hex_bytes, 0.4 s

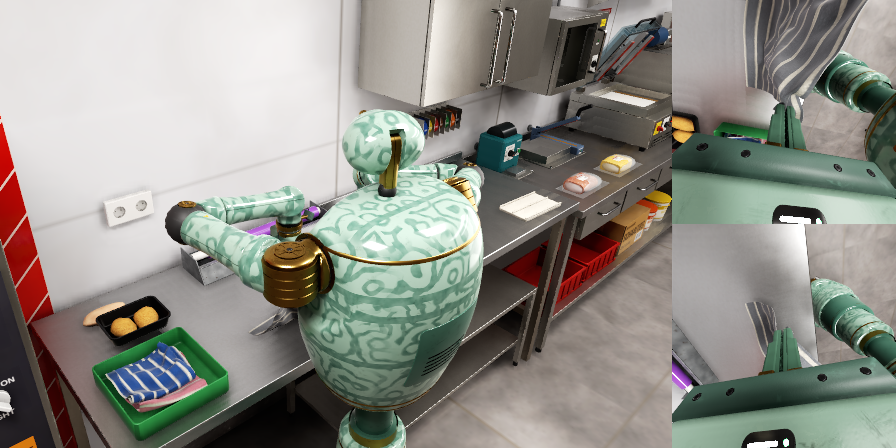R 107 845 1458, -2 100 1, 67 2 -74, 1. L -103 843 1272, -1 100 2, 67 2 -74, 2. Base. Camera 1105, 1 48 88, 100 -3 0

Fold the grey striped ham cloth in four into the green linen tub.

7FE7F960A800800800FFF8057FA604800800800FFF800800800
